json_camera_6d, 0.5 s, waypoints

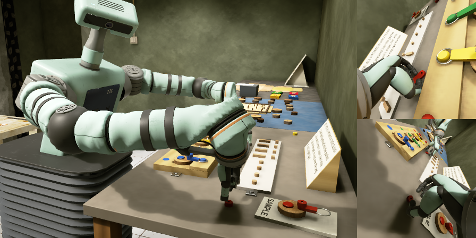R 103 157 622, -1 97 23, 38 -21 90, 15, tips 14 20 91, 14 58 92, 5 36 62. L 201 102 969, 2 98 19, -51 -15 85, 5, tips 14 -26 90, 15 -50 91, 5 -37 57. Base. Camera 1118, 1 -97 -23
{"right": {"position": [0.103, 0.157, 0.622], "rotation": [-0.924, -0.092, 0.372, 0.383, -0.208, 0.900], "gripper": 0.015, "thumb": [0.014, 0.020, 0.091], "index": [0.014, 0.058, 0.092], "middle": [0.005, 0.036, 0.062]}, "left": {"position": [0.201, 0.102, 0.969], "rotation": [-0.860, 0.112, -0.498, -0.510, -0.154, 0.846], "gripper": 0.005, "thumb": [0.014, -0.026, 0.090], "index": [0.015, -0.050, 0.091], "middle": [0.005, -0.037, 0.057]}, "base": [0.000, 0.000, 0.000]}

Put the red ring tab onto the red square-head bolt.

{"right": {"position": [0.103, 0.157, 0.622], "rotation": [-0.924, -0.092, 0.372, 0.383, -0.208, 0.900], "gripper": 0.015, "thumb": [0.014, 0.020, 0.091], "index": [0.014, 0.059, 0.092], "middle": [0.005, 0.036, 0.061]}, "left": {"position": [0.199, 0.066, 0.963], "rotation": [-0.865, 0.111, -0.490, -0.502, -0.155, 0.851], "gripper": 0.001, "thumb": [0.014, -0.028, 0.089], "index": [0.015, -0.047, 0.091], "middle": [0.005, -0.037, 0.057]}, "base": [0.000, 0.000, 0.000]}
